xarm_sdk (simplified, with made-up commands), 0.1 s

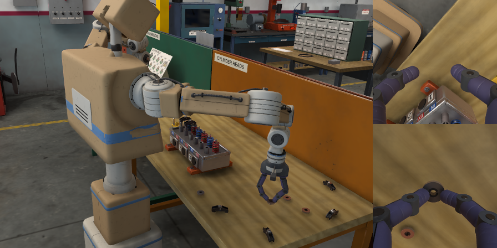R 377 -437 76, 0 0 -100, -59 81 0, 12, tips 0 -15 146, 0 14 146. L 285 351 202, 0 0 -100, 81 59 0, 37, tips 0 27 146, 0 -26 146. Base. Camera -455 -1112 750, 53 76 -37, 83 -56 3
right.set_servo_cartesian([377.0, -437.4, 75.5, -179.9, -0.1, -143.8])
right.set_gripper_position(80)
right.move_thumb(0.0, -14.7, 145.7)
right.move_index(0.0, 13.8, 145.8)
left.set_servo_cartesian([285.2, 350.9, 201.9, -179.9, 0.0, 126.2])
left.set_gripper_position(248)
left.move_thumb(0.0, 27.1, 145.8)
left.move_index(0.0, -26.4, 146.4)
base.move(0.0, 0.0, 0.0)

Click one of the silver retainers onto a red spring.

right.set_servo_cartesian([383.8, -388.6, 95.1, -180.2, -0.1, -143.8])
right.set_gripper_position(0)
right.move_thumb(0.0, -3.8, 141.4)
right.move_index(0.0, -2.2, 138.8)
left.set_servo_cartesian([285.3, 351.2, 201.7, -179.9, 0.0, 126.2])
left.set_gripper_position(249)
left.move_thumb(0.0, 26.6, 145.8)
left.move_index(0.0, -26.0, 146.4)
